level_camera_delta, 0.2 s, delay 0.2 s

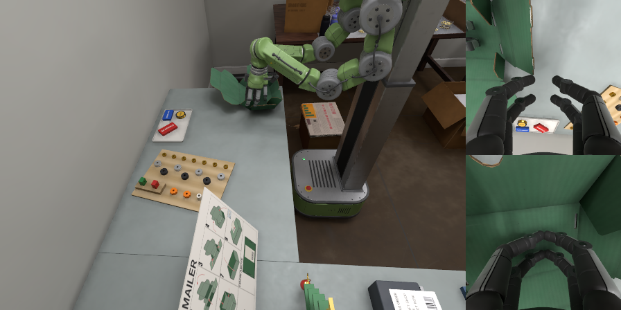R 95 836 1189, -1 98 -22, -5 -22 -97, 0, tips 19 -5 144, 18 7 143, -18 8 146, -18 -4 145. L 29 707 997, -20 98 0, 2 0 -100, 26, tips 18 21 146, 18 -21 146, -18 -21 147, -18 21 147. Base. Camera 852, -6 73 68, 100 8 0

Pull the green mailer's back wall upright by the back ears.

R501508500500500499500t498501503i500493497m500490496r500512494 L482505569501500459501t500500500i500500500m500500500r500500500 B500500500
